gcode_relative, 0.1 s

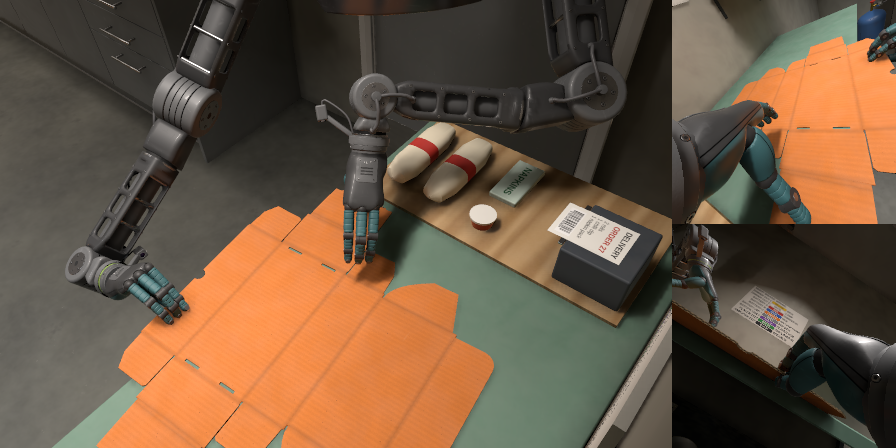R 538 -404 830, 53 77 -36, 19 31 93, 0, tips 16 38 124, 21 51 126, 4 51 124, -12 50 123. L 410 -113 867, 0 -14 -99, -100 4 0, 96, tips 15 30 112, 21 -124 113, 4 -124 114, -13 -124 110. Base. Camera 1075 -78 1608, -67 -6 -74, 0 100 -8

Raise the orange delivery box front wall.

T1 G91 G1 X-8.5 Y-5.7 Z-1.4 A0.0 B0.0 C-0.3 S0.0
